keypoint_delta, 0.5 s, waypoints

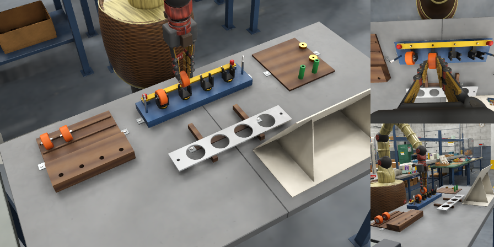R -52 851 1009, 0 100 0, 88 0 47, 24. Camera 992, -4 73 68, 100 5 0

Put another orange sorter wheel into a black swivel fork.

R500509499509500505491499496
